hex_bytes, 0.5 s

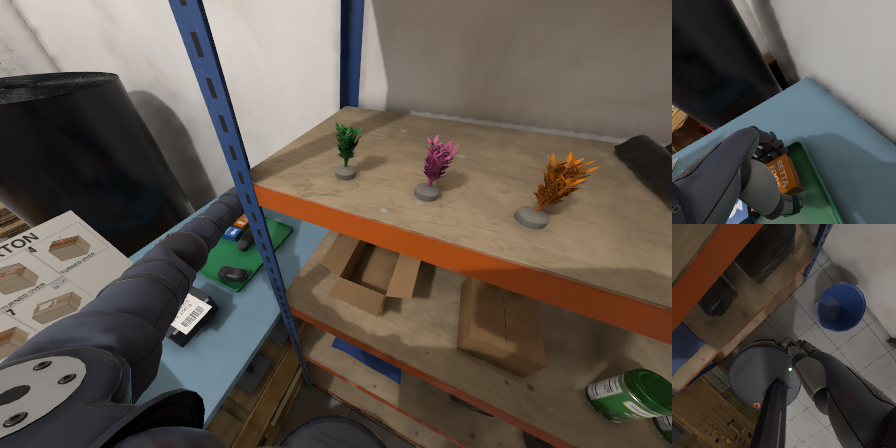R 376 591 -156, -83 47 29, 46 88 -8, 30, tips 56 104 74, 27 144 97, 4 153 102, -18 145 97, -40 122 85. L -356 594 678, 7 99 16, 91 0 -41, 58, tips 15 -10 125, 21 -83 126, 4 -81 125, -12 -83 122, -27 -87 109. Base. Head 17 43. Camera 1401, 0 68 73, 100 0 0

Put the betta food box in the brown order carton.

800800800800800800B1C8008008008008008008008008008008008008008008008008008008008008007DE7FF7CB8008018467FB8048578007FE8407FE7FF833800800800800800800
